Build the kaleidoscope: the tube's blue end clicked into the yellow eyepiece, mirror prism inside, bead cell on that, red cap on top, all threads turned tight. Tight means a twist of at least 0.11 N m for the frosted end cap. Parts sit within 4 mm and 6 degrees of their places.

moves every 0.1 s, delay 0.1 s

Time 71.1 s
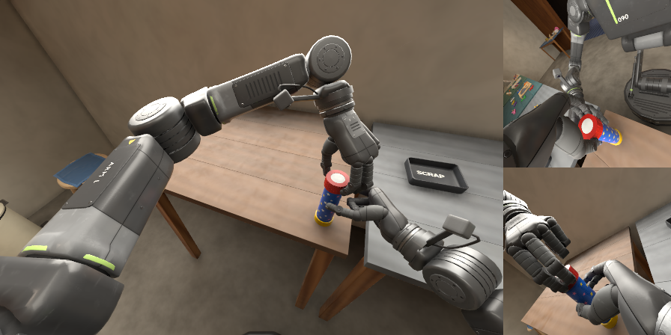C545 R541598318410521539540498592032t515522624i524570625m506570625r490543556l478542551e606614209 L540583318500600500451500587039t515481624i524427625m506428625r490458556l478458551e458553327 E523536

Rt500519495i499490498m500491497
L499500500501499500500t501490498i499505499m500505498
L499500500501497500500t500499500i500501500m500501500
L498499500500496500500t500501500i500499500m500499500
L498499500500496500500t500501500i500498500m500498500
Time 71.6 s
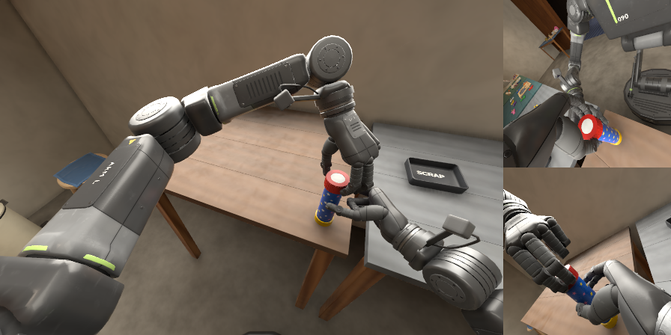C545 R541598318410521539540498592032t515523624i524570625m506570625r490543556l478542551e607614209 L540583318500600501449499586041t514483624i524427625m506427625r490458556l478458551e458553327 E523536

L499499499500486500500t501501500i500498500m500498500e487496501
L499499499501467500500t501502500i500497500m500498500
L498498500501451500500t501505500i500495500m500495500r500500502l500501501
L498498500501445499500t500503500r500501506l501502505e459484499
L500498499500446498500m500497500l500501503e466472496
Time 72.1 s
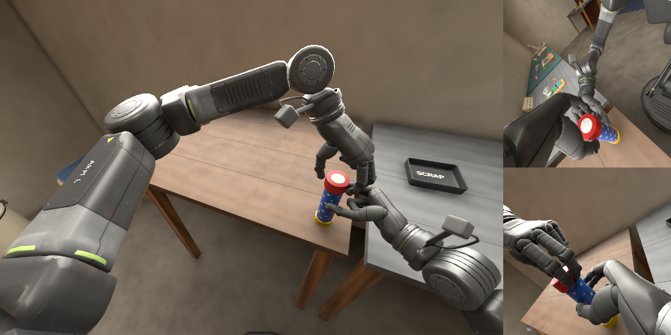C545 R541598318410521539540498592032t515523624i524570625m506570625r490543556l478542551e607614209 L540583319498600501415498552050t515486624i524421625m506422625r490458558l478459552e448551328 E523536

L500498498500448499500r500500503l501501505
L500498498500451499500r500500502l501501504
L500499499500451499500r500500502
L500499499500451499500r500500502l500500502e510468493
L500499499500449499500r500500502l500500501
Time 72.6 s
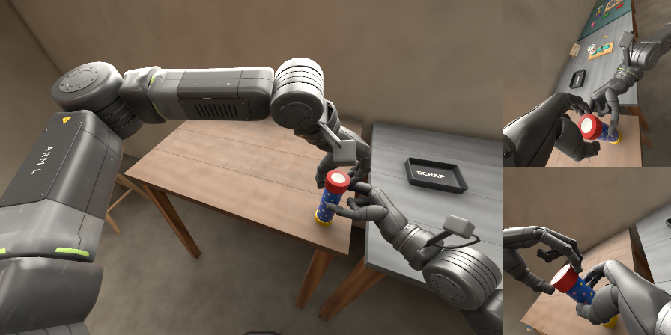C545 R541598318410521539540498592032t516523624i524570625m506570625r490543556l478542551e607613209 L540583318499600501405499469052t515487624i524420625m506420625r490459564l479461559e439537325 E523536

L500498499501446500500e532467491
L500499500500443500500
L500499500501441500500r500501501
L500499500501442500500e553483486
L500499499501442500500
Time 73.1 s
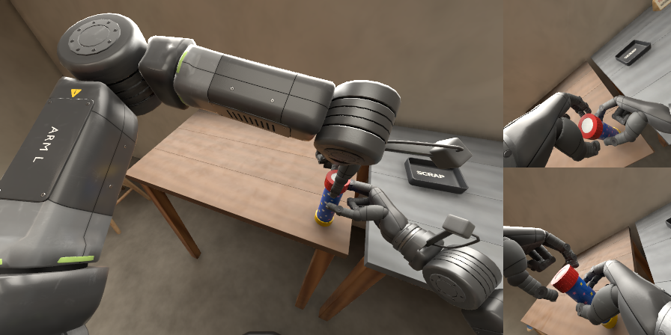C545 R541598318410521539540498592032t516523624i524570625m506570625r490543556l478542551e607613209 L540583319499600501468500405052t515487624i524420625m506420625r490460566l479461559e455523321 E523536

L499499499500442500500e550493483
L499500498500442500500e547491479
L499499499500442500500e543491477
L500498499501441500500e538512488
L499499499500442500500e531519493
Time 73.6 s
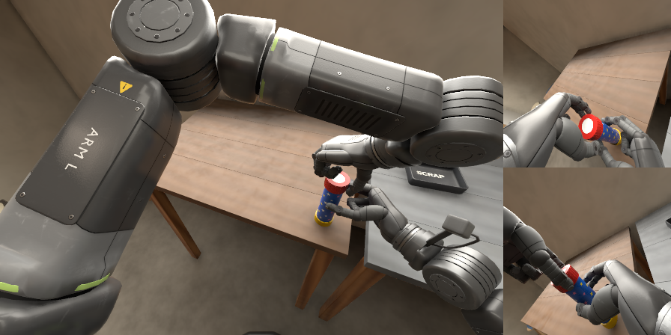C545 R541598318410521539540498592032t516523624i524570625m506570625r490543556l478542551e607613209 L540583319499600501562501421052t515487624i524420625m506420625r490460566l479461559e479518311 E523536

L498501500500442500500e527509488
L498500500501455499500t500495500i499505500m500505500e520497486
hold
L499498499500496500500t500495500i500505500m500505500
L498499500499503500500t500496500i500505500m500505500
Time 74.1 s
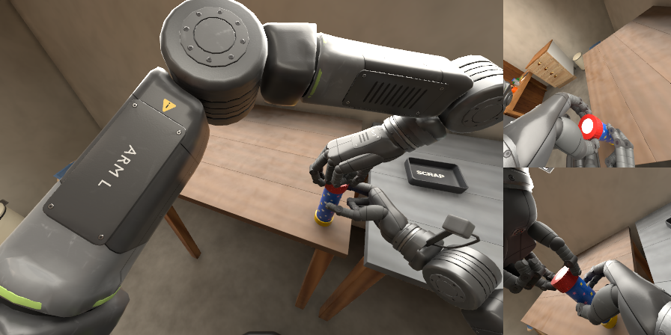C545 R541598318410521539540498592032t516523624i524570625m506570625r490543556l478542551e606614209 L540583318499600501598501480044t515483624i523424625m506424625r490460566l479461559e490521307 E523536

L498499500499504500500t500501500i500505500m500505500
L499499499500505500500t500499500i500501500m500501500
L499500499500515500500t501491499i500502499m500502499r500500499l500500499e494504506
L499500499500534500500t501483497i499505499m500505498r500500497l501500497e486507513
L499500500499550500500t501480496i499509498m500508497
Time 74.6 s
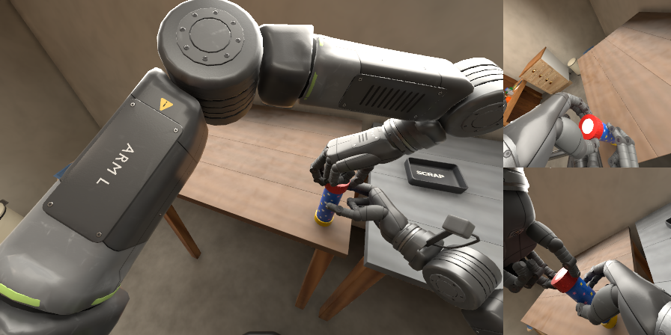C545 R541598318410521539540498592032t516523624i524570625m506570625r490543556l478542551e606614209 L540583318499600501594501465041t515482624i524426625m506427625r490460565l478461559e489521307 E523536

L499499500500557500500r500500497l501499497e471485508
L499499500500558500500i499511498m500509498r500500497e466478505
L499499500500558500500l500500498
L499499500499557500500r500500497l500500498
L499499499499557500500
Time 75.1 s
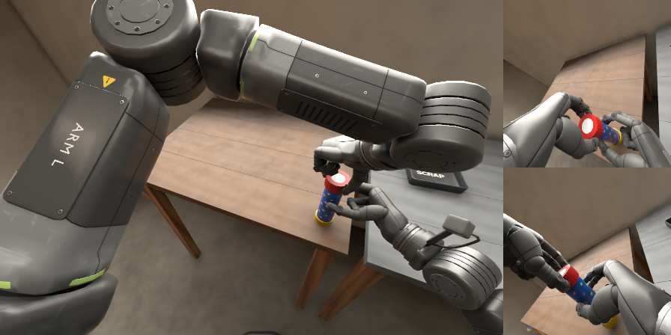C545 R541598318410521539540498592032t516523624i524570625m506570625r490543556l478542551e607614209 L540583319499600501524501403039t515481624i524427625m506428625r490460561l479460555e474516313 E523536

L499500499500557500500t500481496r500499497l500499498
L499500499500557500500
L498500499499556501500
L498500499499555501500t501481496r500499499l500499498e455523511
L499500499499553500500
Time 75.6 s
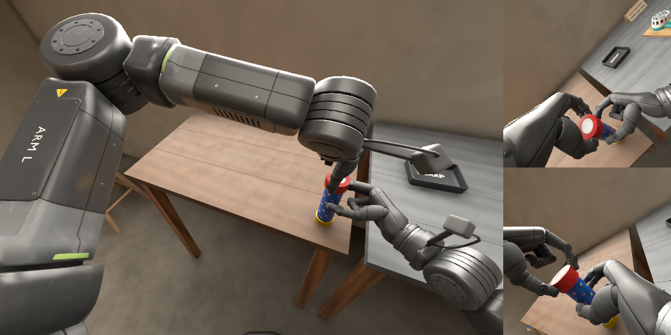C545 R541598318410521539540498592032t516522624i524570625m506570625r490543556l478542551e607613209 L540583319499600501434500425039t515481624i524427625m506428625r490459558l478459552e450523321 E523536

L499500499499550500500
L499500499499548500500r500499499
L499500499499547500500
L499500499499546501500e504542510
L499500499499547501500e517548510
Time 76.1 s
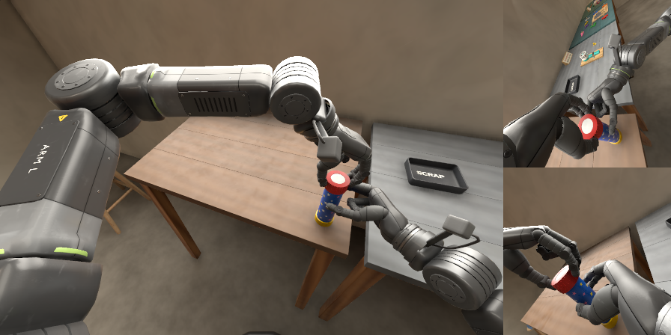C545 R541598318410521539540498592032t516522624i524570625m506570625r490543556l478542551e607613209 L540583318500600501400500499039t514481624i524427625m506428625r490458556l478458551e438536325 E523536

L499500499499551501500
L499500499499554501500
L499500499500557501500
L499500499500550501500e542506497
L499500499500531500500
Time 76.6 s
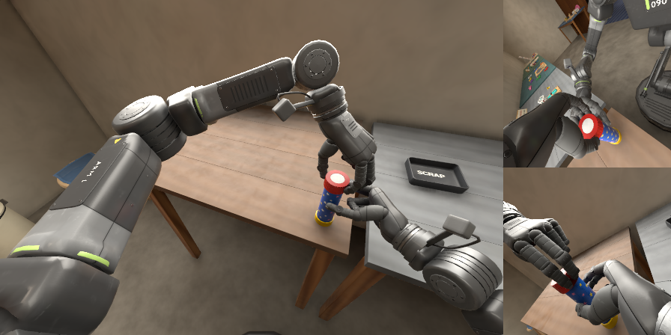C545 R541598318411521539540498592033t516522624i524570625m506569625r490543556l478542551e607614209 L540583318500600501436499577038t518481624i524427625m506428625r490458556l478458551e451552328 E523536

Ri498491498m500494499 Lt495481496r500499499
hold
Lt492482496
hold
hold
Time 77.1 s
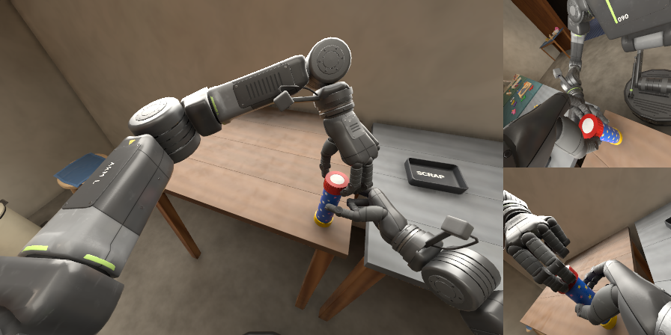C545 R541598318411521540540498592033t516521625i523569625m507568625r490543556l478542551e606614209 L540583318500600500450500587038t518481624i524427625m506428625r490457555l478458550e458553327 E523536

hold
L499500499501499500500t495484497i499508499m500507498
Rt499517496i499494499m500496499 L499500499500497500500t498493499i500503499m500503499
Rt499506499i500498500m500498500 L499500500500496500500t501500500i500499500m500499500
Rt500499500i500501500m500501500 L499498500500496500500t501501500
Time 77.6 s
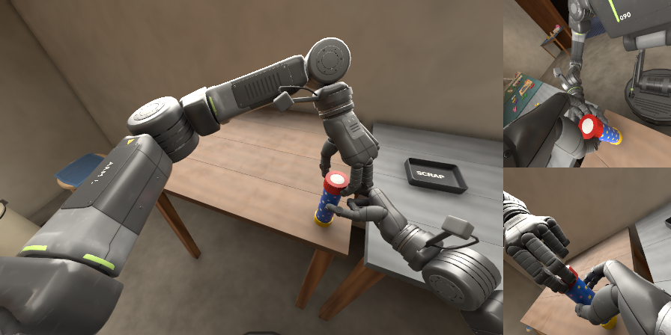C545 R541598318411521540540498592033t516521625i523569625m507568625r490543556l478542551e606614209 L540583318500600500447499585040t517482625i524427625m505428625r490457555l478458550e457553327 E523536

Rt500499500i500501500m500501500 L499491500t500501500i500498500m500498500
Rt500499500i500502500m500502500 L499483499t499502500i500498500m500498500
Rt500498500i500502500m500502500 L499476499t499504500i500496500m500495500r500500501
Rt499495500i500505500m500506500r500499501l500499501 L499474499t499509500i500491500m500489500r500501502l500501501
Rt499491499i500510500m500511500r500499502 L499473499t499508500i500491500m501490500r500502506l501502505e504484498
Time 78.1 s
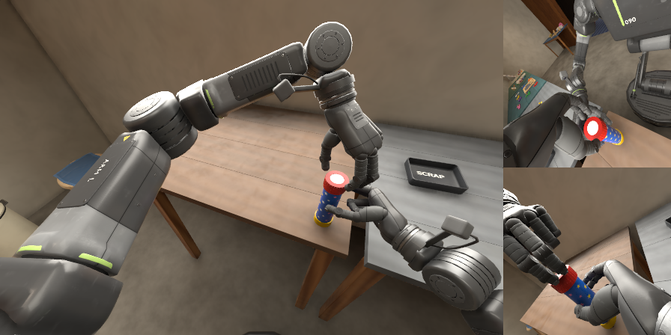C545 R541599318411522539540498592039t516518625i524572625m507572625r490543556l478542551e607614209 L540577318500600501445499584049t517486625i524422625m506423625r490457556l478458551e457550327 E523536

R501498499t499490500i500513500m500513501r500498506l501498505 L499475499t499505500r500501504l500501504e504484498
R510496495t499493500r500499504l501499503 L499478499r500501506l501501506
R520494490l501499505 L499483499t499501500m500499500r500501505
R532491485r500498503l500499504 L499489499l501501504
R538489483r500498503l500499504 Ll500500502
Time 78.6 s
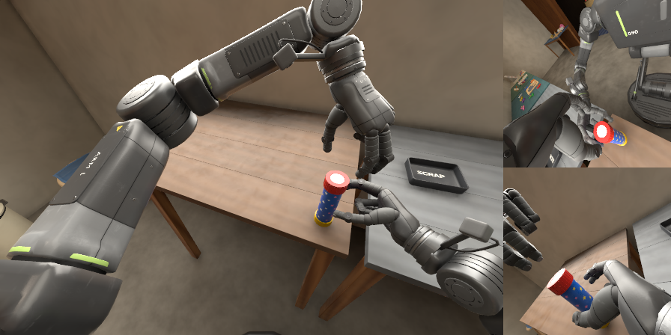C545 R547597315411522539540498592064t515507625i524586626m507585626r490541561l479540556e610610206 L540566318500600501445499584064t515493625i524414625m506414625r490460565l479461558e459543326 E523536

R534490485r500499503l500500502 Lr500500501l500500501
R523493489t500501500 L499499500
R511497495r500501501e511480493
R503498498r500501501e505490498
Rr500501501e501497500
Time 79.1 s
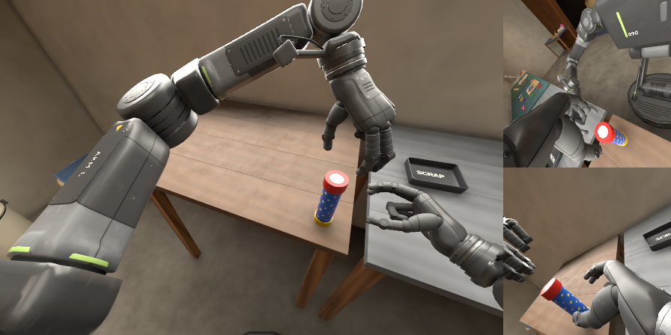C545 R559594310411521539540498592063t515507625i524586625m507585626r490540565l478539559e621594197 L540566318499600501445499584064t515493625i524414625m506414625r490460566l479461559e459543326 E523536

Rr500500501
hold
hold
hold
hold
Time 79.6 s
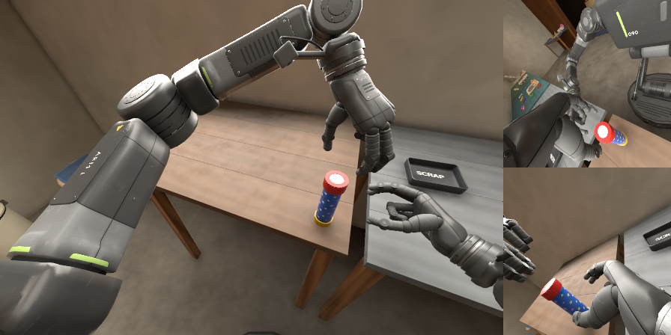C545 R559594310410521539540498592063t515507625i524586625m507585626r490540566l478539559e622593197 L540566318499600501445499584064t515493625i524414625m506414625r490460566l479461559e459543326 E523536

hold
hold
hold
hold
hold
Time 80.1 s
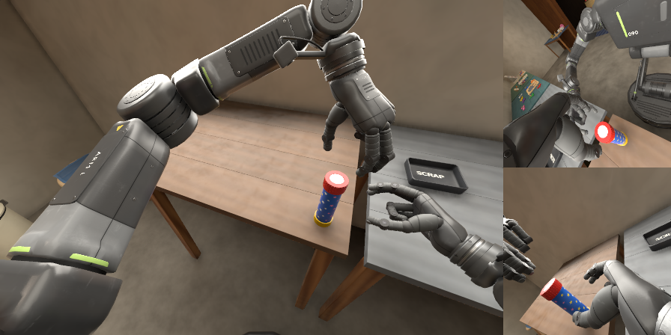C545 R559595310410521539540498592063t515507625i524586625m507585626r490540566l478539559e622593197 L540566318499600501445499584064t515493625i524414625m506414625r490460566l479461559e459543326 E523536

done
